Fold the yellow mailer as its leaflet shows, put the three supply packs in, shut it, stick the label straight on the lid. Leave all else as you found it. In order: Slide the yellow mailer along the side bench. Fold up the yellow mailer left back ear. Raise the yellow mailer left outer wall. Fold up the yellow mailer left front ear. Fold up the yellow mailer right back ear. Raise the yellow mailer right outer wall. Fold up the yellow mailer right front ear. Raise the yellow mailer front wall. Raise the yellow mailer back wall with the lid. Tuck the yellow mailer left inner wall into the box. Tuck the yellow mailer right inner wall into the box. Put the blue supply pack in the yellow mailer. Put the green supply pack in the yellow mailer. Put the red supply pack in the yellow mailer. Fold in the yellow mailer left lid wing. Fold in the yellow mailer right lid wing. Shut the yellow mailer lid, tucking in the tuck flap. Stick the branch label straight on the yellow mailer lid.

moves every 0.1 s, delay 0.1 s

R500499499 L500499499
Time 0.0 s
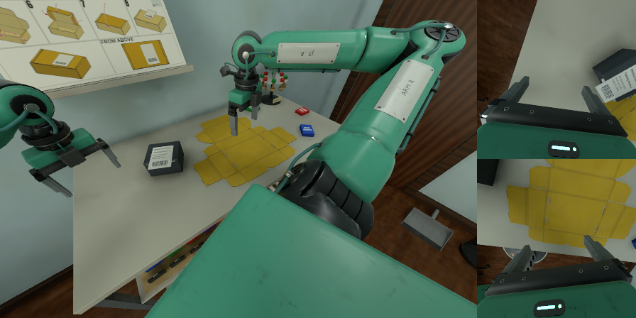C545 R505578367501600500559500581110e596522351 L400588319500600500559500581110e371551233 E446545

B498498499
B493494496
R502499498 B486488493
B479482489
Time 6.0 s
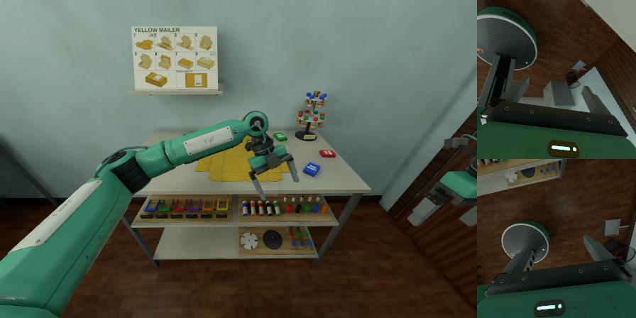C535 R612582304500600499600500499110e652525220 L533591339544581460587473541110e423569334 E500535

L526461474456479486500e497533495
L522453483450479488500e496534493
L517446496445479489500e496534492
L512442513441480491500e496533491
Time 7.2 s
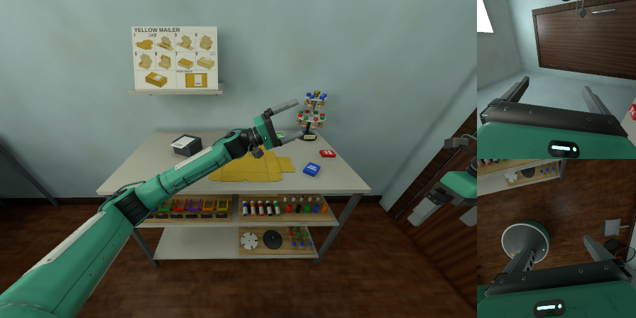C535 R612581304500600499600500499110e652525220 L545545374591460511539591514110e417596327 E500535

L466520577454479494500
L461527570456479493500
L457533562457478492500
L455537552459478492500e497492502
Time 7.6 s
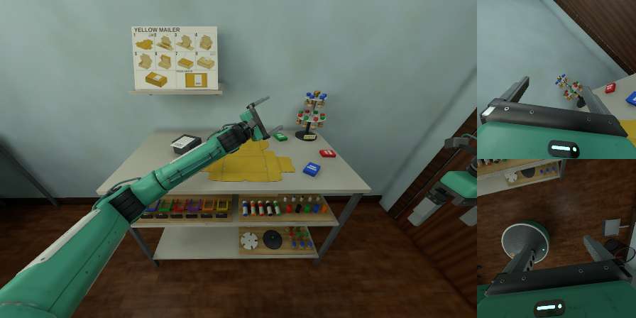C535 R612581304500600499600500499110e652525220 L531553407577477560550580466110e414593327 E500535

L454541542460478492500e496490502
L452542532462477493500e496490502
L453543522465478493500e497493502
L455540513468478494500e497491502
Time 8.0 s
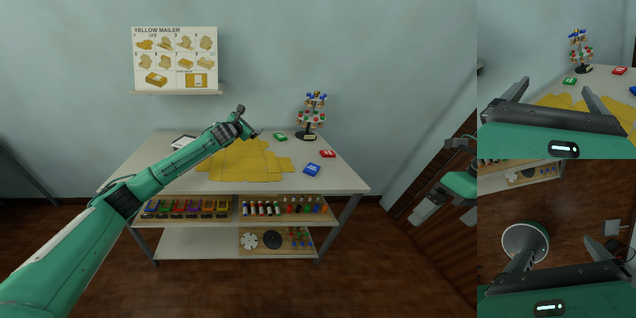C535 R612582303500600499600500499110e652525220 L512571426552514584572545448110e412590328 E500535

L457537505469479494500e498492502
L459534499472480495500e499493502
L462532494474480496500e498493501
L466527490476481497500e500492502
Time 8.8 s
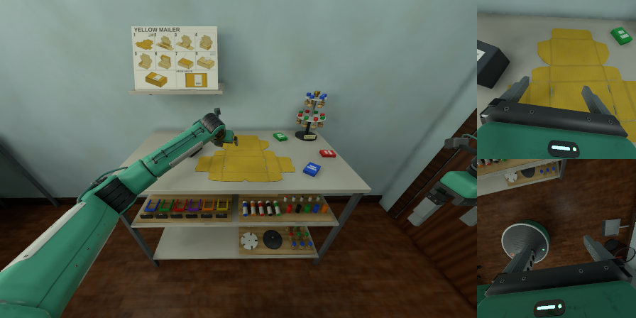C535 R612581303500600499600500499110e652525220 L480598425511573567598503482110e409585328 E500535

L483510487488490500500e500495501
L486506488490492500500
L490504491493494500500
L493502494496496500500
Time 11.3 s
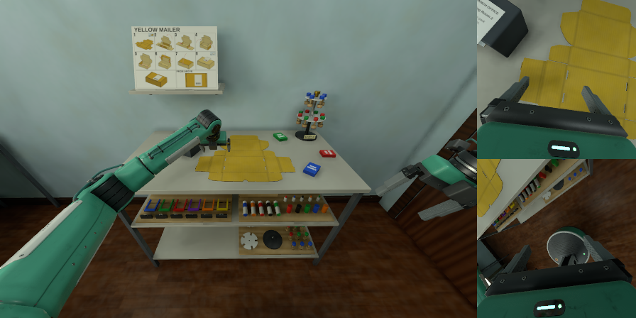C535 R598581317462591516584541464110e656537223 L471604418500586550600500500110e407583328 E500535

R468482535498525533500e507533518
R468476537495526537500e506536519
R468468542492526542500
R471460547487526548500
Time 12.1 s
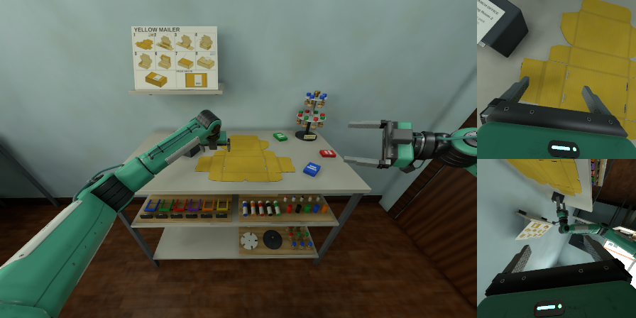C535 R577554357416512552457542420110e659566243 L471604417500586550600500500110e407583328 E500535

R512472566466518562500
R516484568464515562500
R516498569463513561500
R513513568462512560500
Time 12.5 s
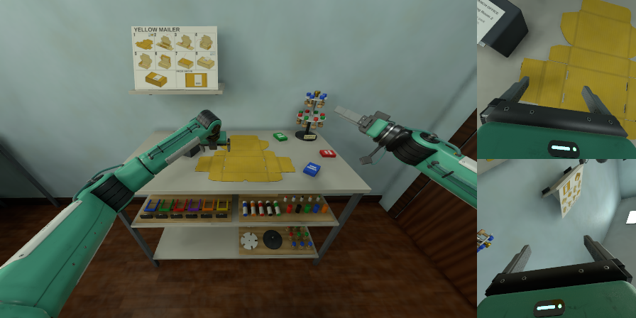C535 R583544386439476576441449437110e655578260 L471604417500586550600500500110e407583328 E500535

R506526564461511559500
R497539558460511557500e474512547
R487548550460511553500e472507546
R478554540461512548500e470504545
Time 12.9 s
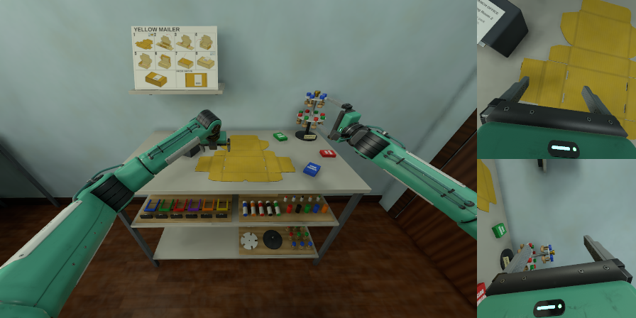C535 R584557413471489595506401490110e646584279 L471604417500586550600500500110e407583328 E500535

R470557530462514544500e469501543
R465557520462515539500e469496540
R467553510464515532500e469493537 L499498499
R469544503467516527500e470490533
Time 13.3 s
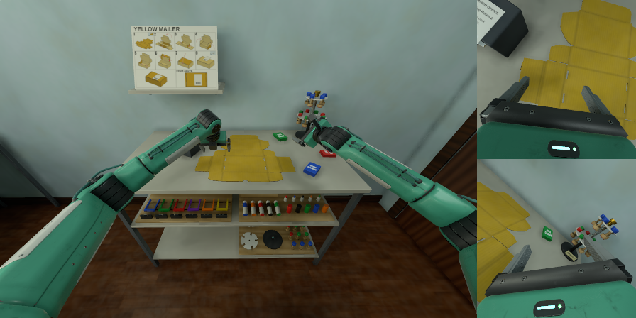C535 R572582426485530594566432532110e633584297 L472604417500586550600500500110e407583328 E500535

R470535499471518524500e471488530
R470527496474518521500e471487528
R472522492476518517500e472487525
R475516489479517514500e474486522
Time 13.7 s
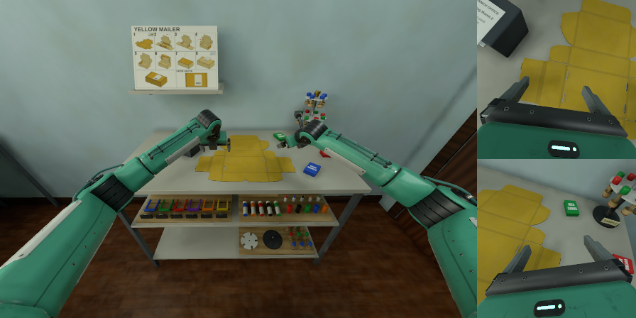C535 R559597426491563577592474531110e622580310 L472604417500586550600500500110e408583328 E500535

R478512487482516511500e477488518
R481509487484514508500e478489516
R483507488486513506500e480488514
R487504490489511504500e483491511
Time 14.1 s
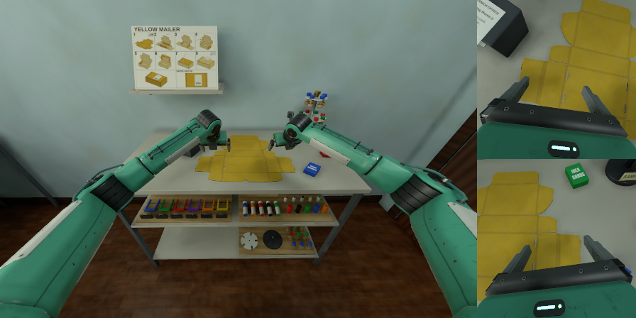C535 R551603421497580559599495512110e613575317 L472604417500586550600500500110e408583328 E500535

R490502491492508503500e486494509
R493501493495506502500e490496506
R496500495497504501500
hold
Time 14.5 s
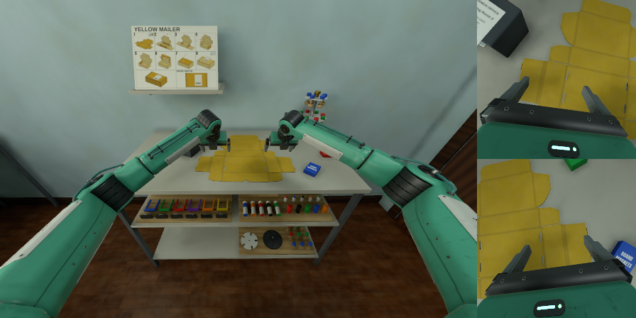C535 R547604418500586551600500501110e608571320 L472604417500586550600500500110e408583328 E500535

hold
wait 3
R499498498
hold
R500498498
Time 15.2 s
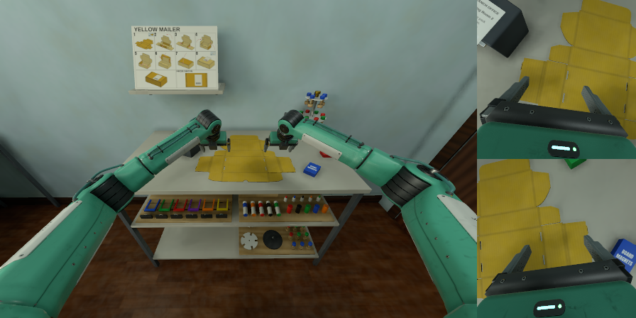C535 R546604417500586550600500500110e608571321 L472604417500586550600500500110e408583328 E500535

hold
hold
R499505501500500500477 L498506502500500500477
R498511504500500500460 L497512505500501500460
R498515505500500500460 L497516507500501500460
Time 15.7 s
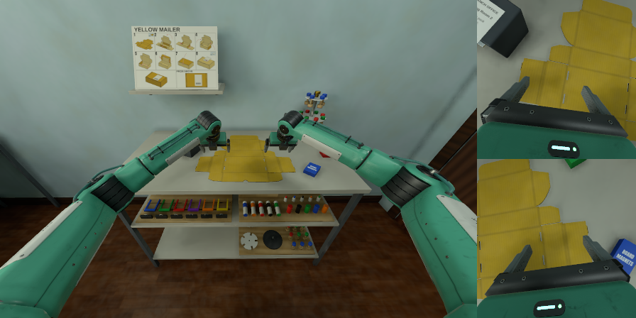C535 R546606418500587550600500500096e607571321 L471606418500587550600500500098e408584328 E500535

R498514505500500500460 L497515507500501500460
R499514504500500500473 L497515506500501500471
R499514504500501500470 L498514506500501500468
R498514504 L497515506
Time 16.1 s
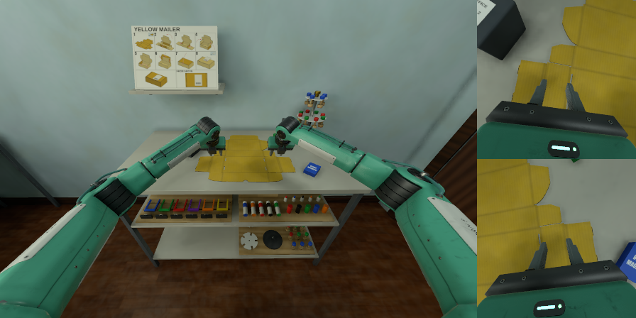C535 R546612420500587550600500500029e605574321 L470613421501587550600500499030e408586327 E500535

R497514505500500499482 L497514506500501500481
R498513504 L497514505
R499513502 L498514504501501500500
R500513501 L499513502
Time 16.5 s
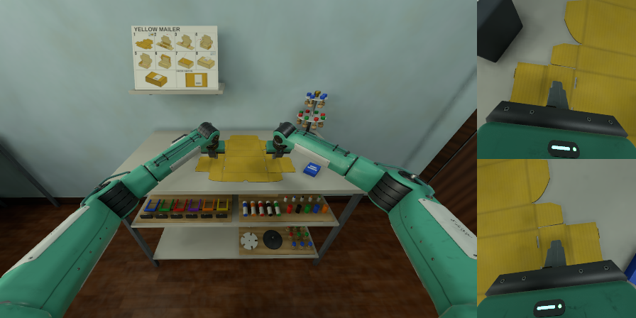C535 R545619423501587550600499500000e603577322 L469620424501587550600500497000e410589327 E500535

R500512500e497505500 L499511500
R500510499e497503501 L500511499500500500500
R500509499e497504501 L499511498
R500510499
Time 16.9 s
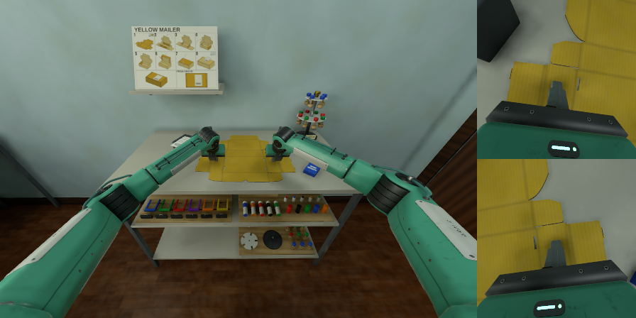C535 R545623424500586550600500500000e602579323 L469623425502586551600500497000e410591327 E500535

L499511499
hold
R500510499498501500500
hold
hold
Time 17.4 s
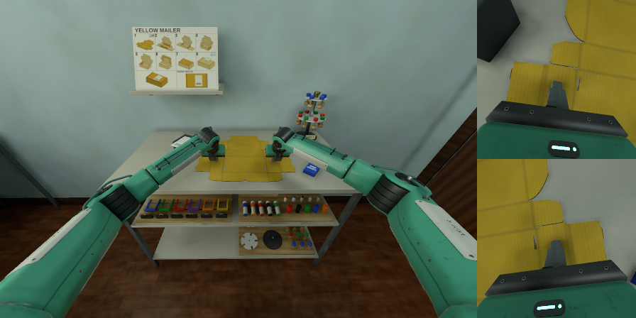C535 R545622424500586551600500499000e602579324 L469623426502586552600500497000e410592327 E500535

R496510486 L496511487e491504496
R493509473498499500500 L493510476e481508491
R491509466498499500500 L491510469e478510489
R491509465 L491510468e480510489
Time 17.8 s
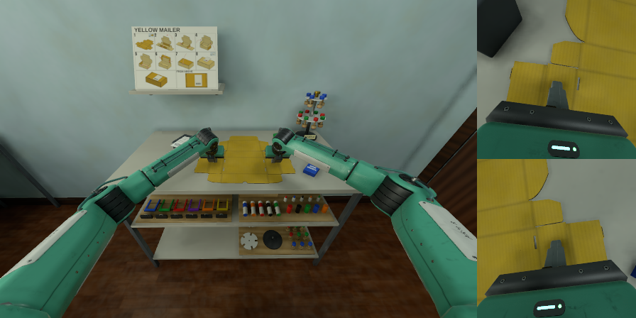C535 R544622419500586551600500499000e605579321 L468623421502585552600500497000e405593325 E500535

R491508465 L491510469497499500500e481509489
R491508466498499500500 L491509469
R491507466 L491509469497499501500
R491507465497499500500 L491508469
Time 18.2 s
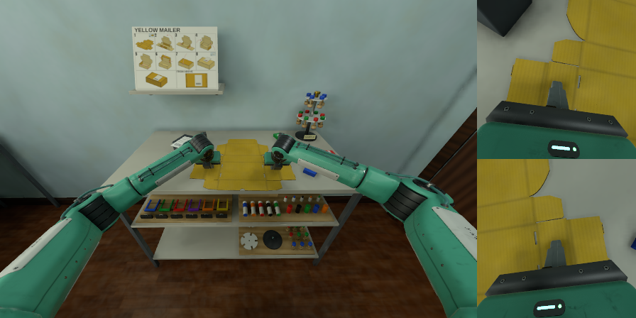C535 R540623406500585552600500500000e611581318 L464623409502585552600499497000e396596320 E500535

R491506466 L491508469
R491505466 L491508469497499500500
R491505466e505502496 L491507469
R491505468498499500500e506500496 L491507469
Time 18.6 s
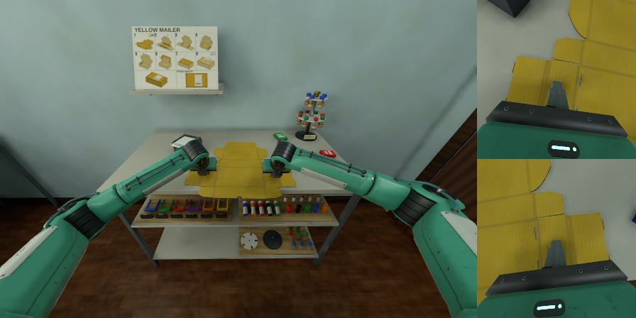C535 R537623392500586551600500501000e615582315 L461623397501585552600500498000e388598315 E500535

R494504479e502502498 L491506469
L492506471
L494506481
L497506491498499501500
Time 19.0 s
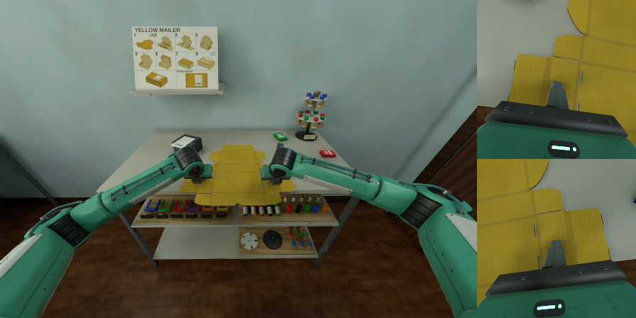C535 R535623384499586551600500502000e617582313 L458623386501586552600499499000e381599310 E500535

hold
R501504499
R500502499499499499510 L498503498498500500500
R498489498498496498507 L497489501496501497500
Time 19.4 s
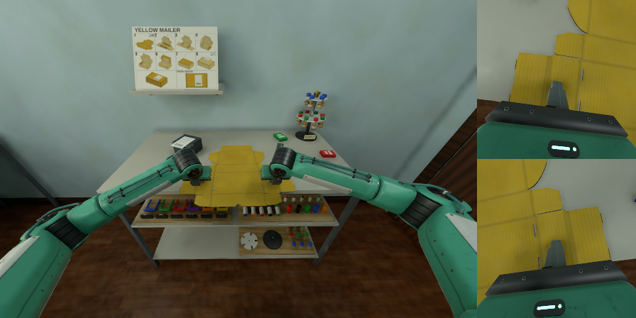C535 R534623384499586550600500502000e617582314 L458623384500586551600500499000e381600310 E500535

R495476498497491497506 L495475507494502492500e497487504
R489478497496483496500 L493473515490504484500
R484491495494476494512 L491483520487506478500
R482500496492472493500 L489492524485506475500
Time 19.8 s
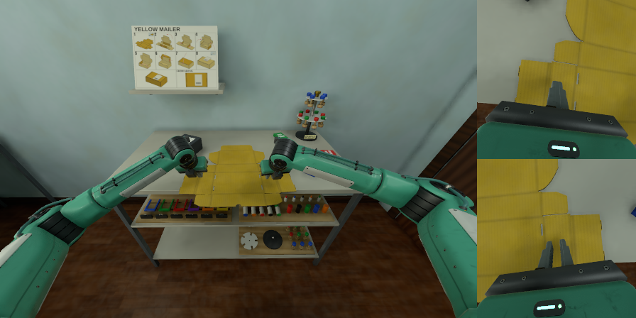C535 R532616383496589546599497516015e616578315 L456616387513589543599487497000e379596310 E500535

R482501497492472493511 L489493525485506475500
R483502496493472493500e486491510 L489492525486506475500
R483501495493472493512e483492511 L490491524486506475500
R483500495493472492500e480493512 L490492524486506475500
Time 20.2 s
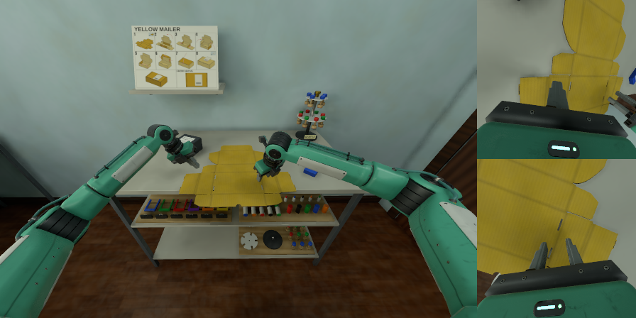C535 R525617382489594532583491555038e611574318 L451612398549585520587451495000e382597311 E500535

R482501495493472492511 L491493523487505477500
R482501495493472493500 L494496514492503486500
R483501495492472493511 L498497503497501495500
R483501494492472493500
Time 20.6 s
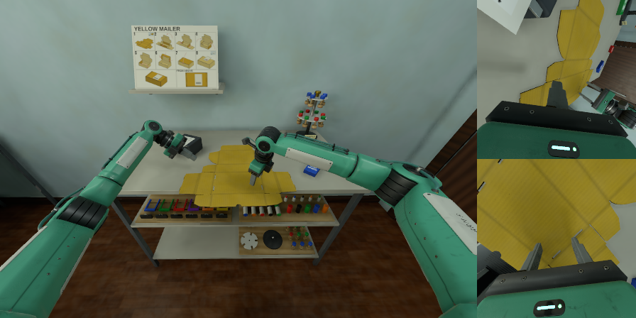C535 R517617380490598517552491585061e602571323 L447610407574567501567426501000e391595317 E500535

R482500495493472493512
R483501496493472493500
R484503496493474493500
R490512496496483496500 L501500499
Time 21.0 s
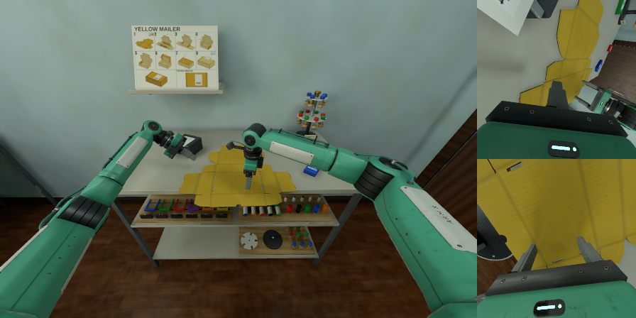C535 R509618378496600502511498599084e590570328 L447609407574567501567426501000e391595317 E500535

R497520498e491508502
R501516499500499500500e497507500
R501505499e499501500
Re499502500
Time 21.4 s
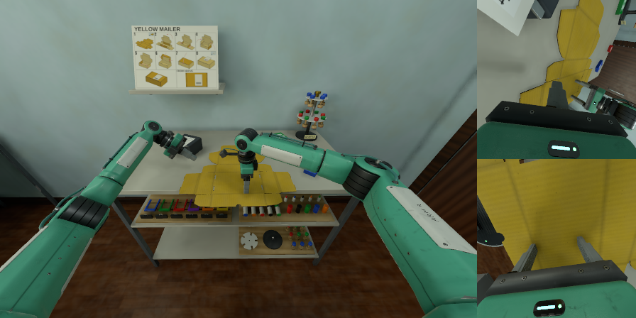C535 R506624378500600498496502600084e585571330 L448610407574567501567426501000e391595317 E500535

hold
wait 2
L501499499
L502499499
hold
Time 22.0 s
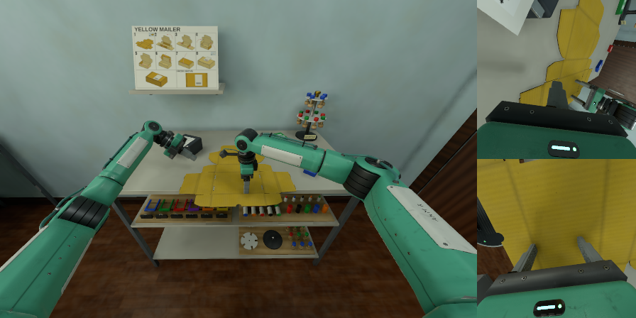C535 R507624378500600499496501600084e586571330 L448610407574567501567426501000e391595318 E500535

hold
hold
R501502499505500500500 L501509499500500497500
R500501499511500501500 L502519499500500493500
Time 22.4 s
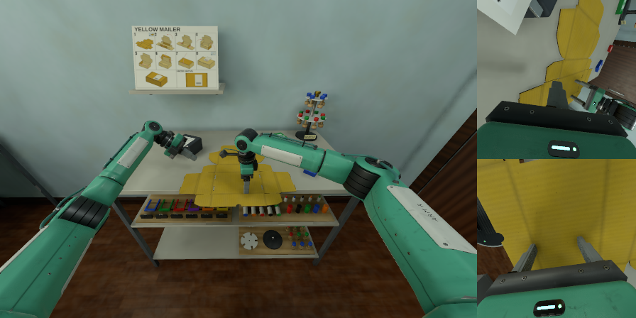C535 R507624378500600500496500600084e586571330 L448610407575567501567425501000e391595318 E500535

R501500499513500501500 L503524499500500492500
R501500499513500501500 L503522500501499492500
R501500499514500501500 L502514500
R500500499514500501500 L504505500
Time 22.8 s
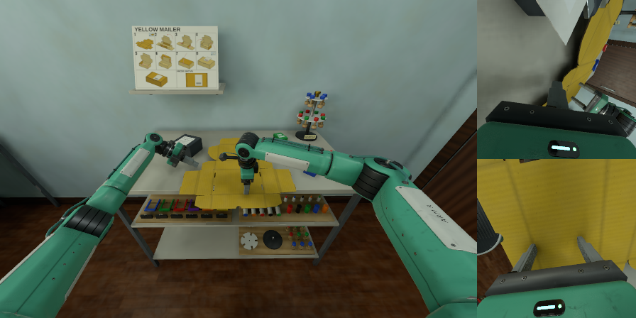C535 R507623378499598519496481598084e591570329 L449620407582558501558418501000e393602316 E500535

R500501500509501501500 L516501500
R501503500 L527503500
R501505500495500500500 L523503500
R501507500489500500500 L512502499500500500500
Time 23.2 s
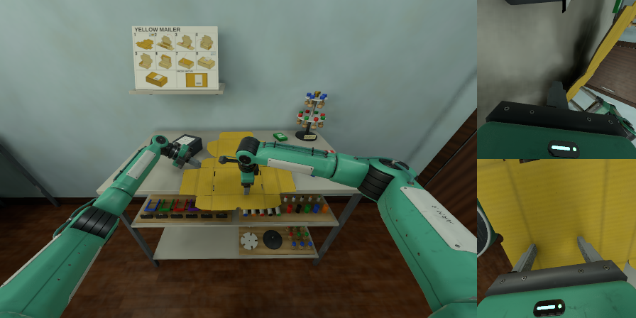C535 R506622378499596527496473596084e593570328 L456621408582558502558418501000e395604316 E500535

R500508500487500500500 L505501499
R500508500487500500500
R500509499487501500500
R500509499488501500500 L501497499500500501500
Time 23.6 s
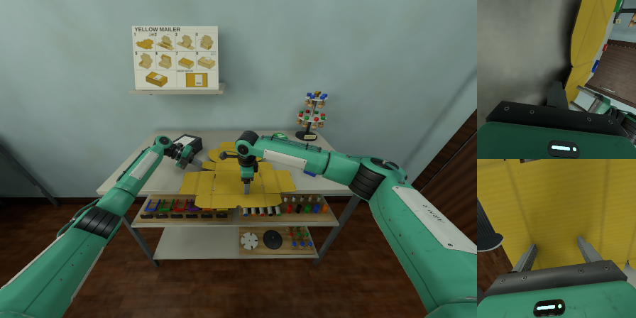C535 R506623378500600507495493600084e589571329 L458622408582558502558418501000e397604316 E500535

R500508499493501500500 L507489499500500507500
L514481499500500514500
L520482500500500518500
R501507499499500500500 L523487500499500518500
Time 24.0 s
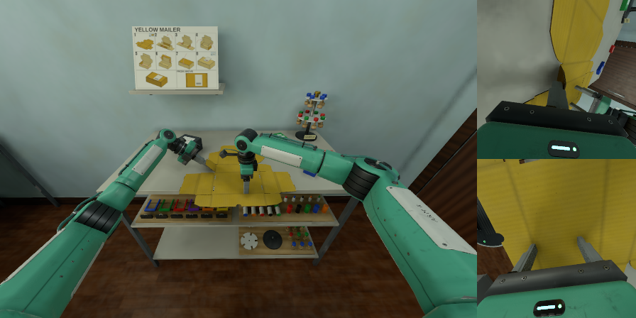C535 R506624378500600499496501600084e585572330 L462617408573568502568427501000e398601319 E500535

L525492500499500518500e518475517
L526496500500500518500
L526502500500500516500
L526508500499500514500
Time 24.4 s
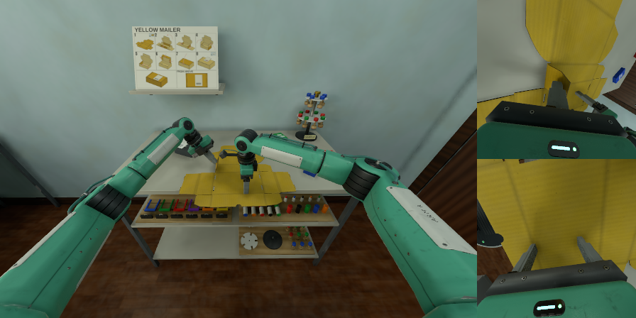C535 R506624378500600500496500600084e586572330 L472615408552585501585448502000e404591325 E500535

L523516500499500510500
L519520500500501506500
L510516500
L503501500
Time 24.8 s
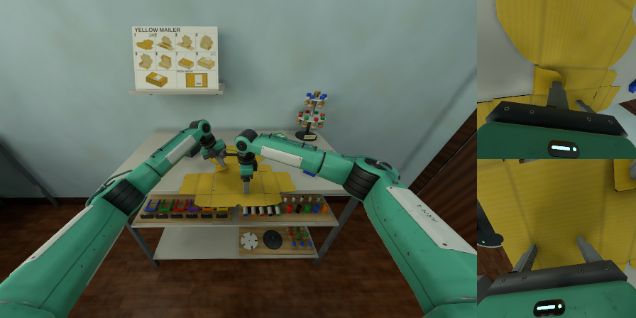C535 R506624378500600500496500600084e585572330 L481622408540592500592460501000e414589329 E500535

L497475499
L492455497501499500500
L483455489504498502500
L473468479508497505500e460495489
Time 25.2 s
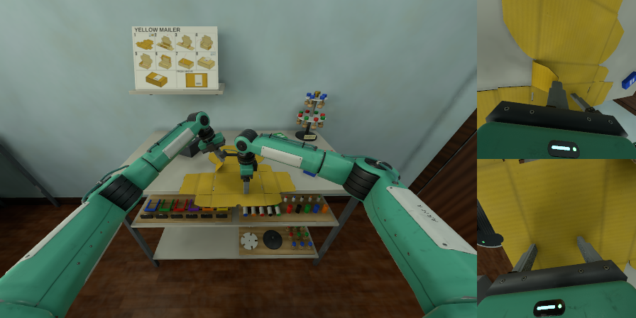C535 R506624378500600500496500600084e585572330 L479610407540592502592460502000e413585329 E500535

L466482469513495507500
L463493461516494508500
L466504455518494510500
L471510453520495512500
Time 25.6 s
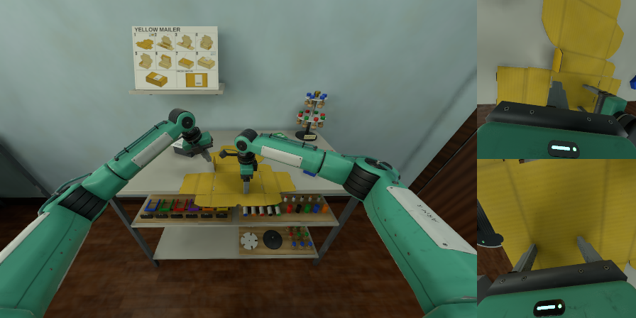C535 R506624378500600500496500600084e586572330 L465603393529593524595470502000e392586321 E500535

L475515453521496512500
L477518452520496512500
L480522452518497513500
L484526454517498513500
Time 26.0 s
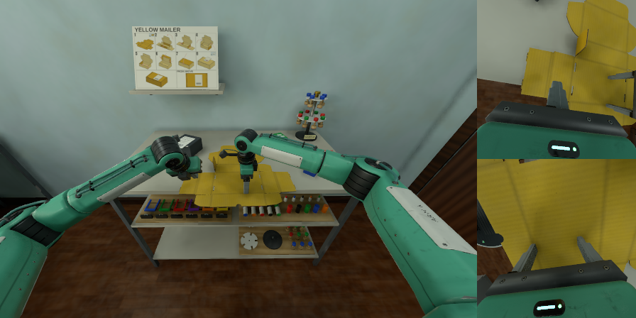C535 R506624379500600500496500600084e586572330 L454609373510584553599487501000e372591306 E500535

L489534463514499510500e483513474
L494541475510499506500e489516478
L498543490507500503500
L501539503504500501500
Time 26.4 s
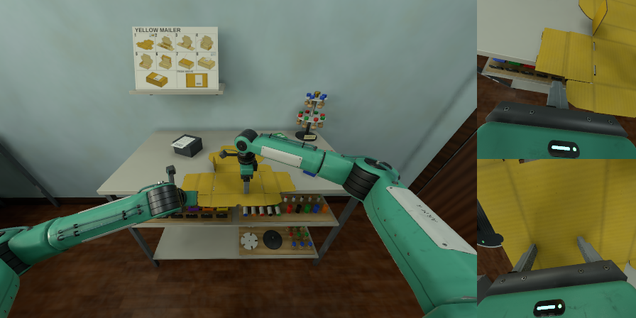C535 R506624379500600500496500600084e586572330 L449625359499573569600500502000e363597294 E500535

L500524517
L500506524
L502485519
L504469509e503487513
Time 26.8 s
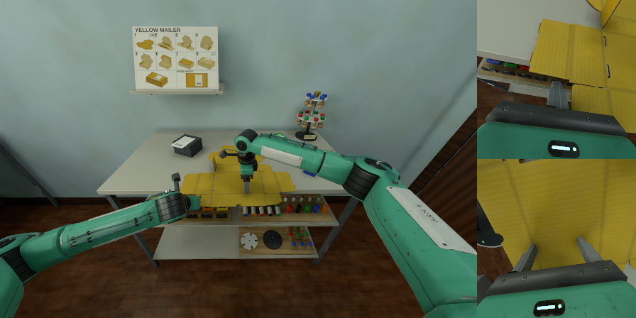C535 R506624379500600500496500600084e586572330 L449633366499571570600500502000e365602293 E500535

L511462502501500499500e506487516
L520463500501500496500e513491519
L531469500500501492500
L539477501500501488500
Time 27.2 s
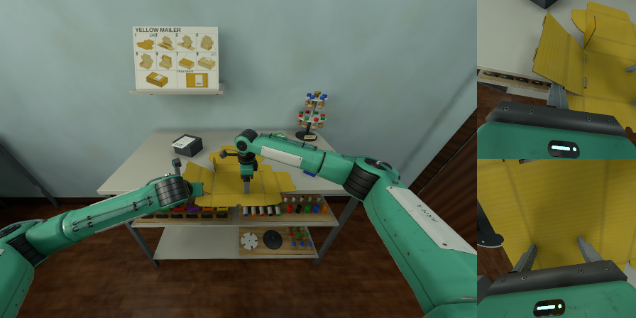C535 R507624379500600500496500600084e586572330 L455617368501571571600496502000e368598299 E500535

L544488501500500486500
L544497501500500487500
L539505501500500492500e525513514
L531509500
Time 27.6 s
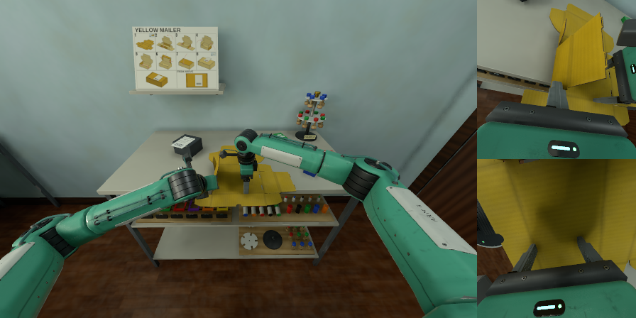C535 R506624379500600500496500600084e585572330 L472613368514569571598478502000e378602306 E500535

L518506500
L507502499500501499500
hold
hold
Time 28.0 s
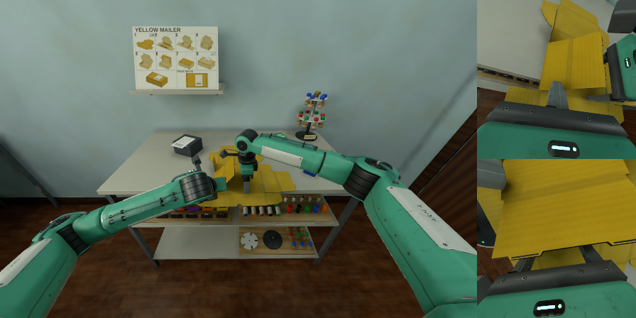C535 R507624379500600500496500600084e586572330 L478615368515569571597477502000e384604309 E500535

L481495492500501503500
L459491485499501505500
L453497483496502502500e456485471
L461507485492504496500
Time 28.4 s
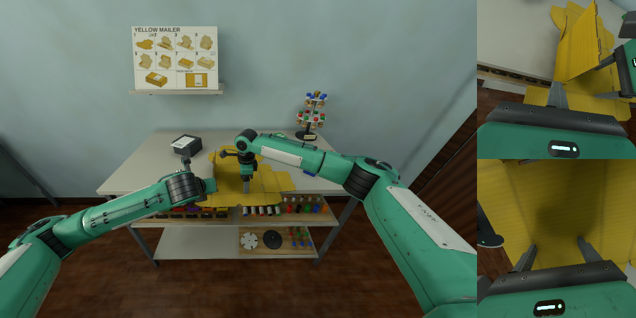C535 R506624379500600500496500600084e585572330 L467613364513570570598481501000e377602305 E500535

L470515490488506487500
L476517494484507479500
L478518497483508476500
L480518498484508476500
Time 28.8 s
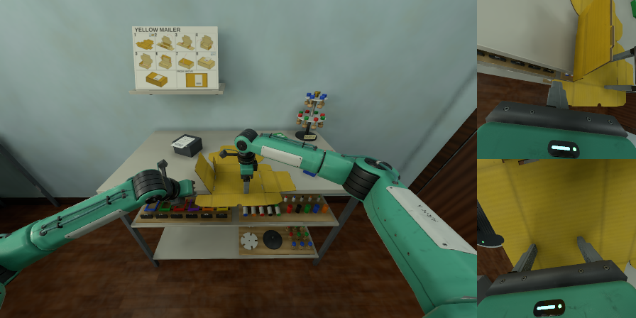C535 R507624379500600500496500600084e586572330 L455620360535577553591460498000e359598288 E500535

L487524500487506479500
L497529502490504485500
L512528502494502492500
L523519501
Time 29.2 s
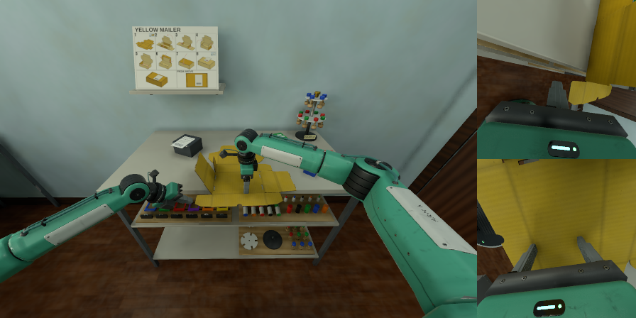C535 R507624379500600500496500600084e586572330 L451631361559572536577437501000e352598276 E500535

L520500500
L511482500
L505472500e501490510
L504470499
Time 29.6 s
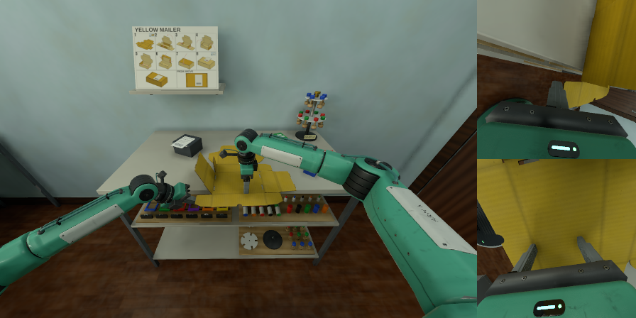C535 R507624379500600500496500600084e586572330 L457629361560572535577436501000e356602280 E500535

L508471500500500503500
L514474500500500506500
L521479500500500509500
L525485499500500510500
